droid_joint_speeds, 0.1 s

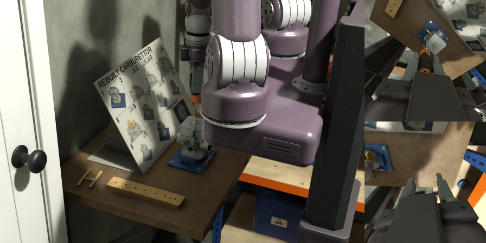R joints 42 12 68 83 0 18 -56, 287 -397 172, -1 1 -100, 22 -97 -1, 50. L joints -58 22 35 89 -1 34 89, 268 -140 267, 0 1 -100, 51 -86 -1, 32. Torso joints 873. Base. Camera -191 1050 852, 34 -81 -48, -92 -40 3

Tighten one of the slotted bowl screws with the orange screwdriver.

[0.00, 0.00, 0.00, 0.00, 0.00, 0.00, 0.00, 0.47, 0.05, 0.02, 0.00, -0.02, 0.05, -0.01, -0.07, 0.75, 0.000, 0.000, 0.000, 0.00]
